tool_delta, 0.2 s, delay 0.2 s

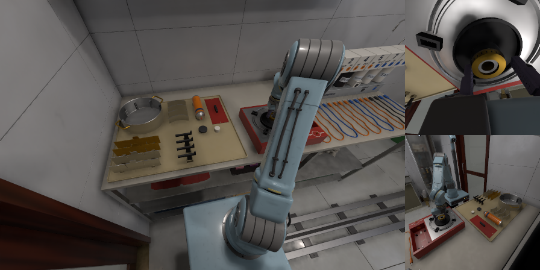R 350 536 574, 1 100 0, 100 -1 -5, 63. Base. Head -12 51. Camera 648, 0 77 64, 100 0 0

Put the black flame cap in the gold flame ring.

R500495496 B500500500
